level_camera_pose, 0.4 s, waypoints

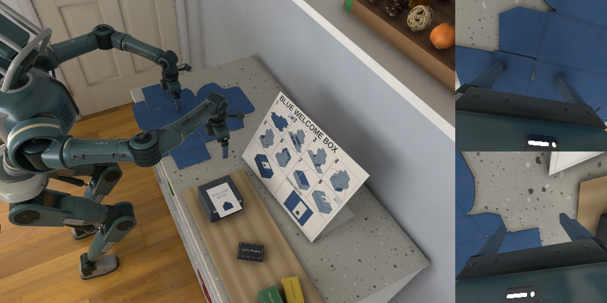R -35 1040 904, 2 100 -2, 41 -3 -91, 110. L -235 1078 1200, 0 100 0, 41 0 -91, 110. Base. Camera 1093, 0 77 64, 100 0 0
R491760476502600498541497409110 L441769550500600500541500409110 B500500500

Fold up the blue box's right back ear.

R492767475501600498541497409110 L441772550500600500541501409110
